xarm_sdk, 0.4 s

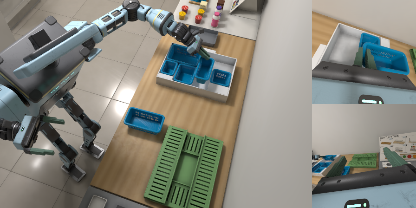R 433 -256 397, 88 47 -7, 47 -88 2, 110. L 613 620 147, 81 15 -56, 25 -96 10, 10. Base. Camera 961 -455 1258, -30 48 -82, 83 55 2
right.set_servo_cartesian([432.9, -255.9, 396.7, 165.1, -85.9, 42.7])
right.set_gripper_position(850)
left.set_servo_cartesian([612.5, 619.7, 146.8, 169.4, -55.0, 23.1])
left.set_gripper_position(75)
base.move(0.0, 0.0, 0.0)

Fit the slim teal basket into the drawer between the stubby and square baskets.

right.set_servo_cartesian([432.9, -256.0, 396.5, 165.5, -85.9, 42.4])
left.set_servo_cartesian([612.4, 623.9, 136.8, 169.3, -55.1, 22.7])
left.set_gripper_position(56)
base.move(0.0, 0.2, 0.0)
